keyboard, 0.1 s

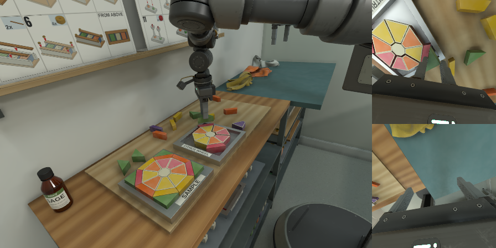R 485 146 1113, 0 100 0, 77 0 63, 110. L 42 338 703, 0 100 0, -13 0 99, 32. Base. Camera 420, -5 47 88, 100 10 0

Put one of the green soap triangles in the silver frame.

L> f1 x2
